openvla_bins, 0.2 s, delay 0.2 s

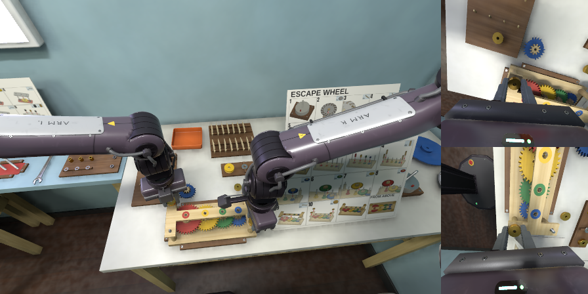R 93 208 573, 0 66 75, -24 -73 64, 26. L -150 162 614, 0 66 76, 95 -24 20, 27. Base. Head -6 49. Camera 667, 0 -66 -75

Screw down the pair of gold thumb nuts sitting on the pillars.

128 128 129 128 187 196 43 129 128 128 128 187 196 39 128 128 128 128 128
